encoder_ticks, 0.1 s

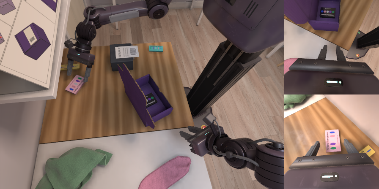R joints 16 18 11 67 -59 -30 6, 608 -263 44, 56 46 -69, 63 -77 0, 82. L joints -17 76 -17 124 -47 -1 24, 312 197 95, 10 -57 -82, -99 -6 -9, 30. Torso joints 792. Base. Camera 548 241 668, -24 -40 -88, -89 46 4
2228,2252,2173,2811,1376,1703,2113,82,1858,2910,1851,3458,1515,2033,2318,30,792,0,0,2048

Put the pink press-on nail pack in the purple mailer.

2254,2239,2144,2746,1428,1722,2067,82,1857,2910,1851,3459,1516,2033,2319,30,792,0,0,2048
